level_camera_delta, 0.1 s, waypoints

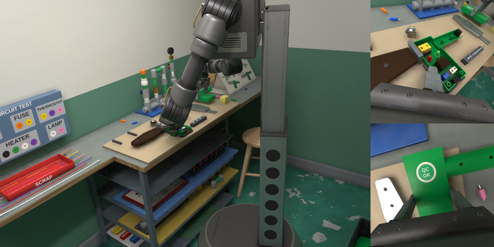R 46 745 2070, -14 99 10, 63 1 78, 79. L -133 734 1586, -8 63 78, 99 0 10, 0. Base. Camera 797, -3 41 91, 100 8 0

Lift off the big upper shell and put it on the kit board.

R501524500501498500490 L500510496498500500500 B500500500
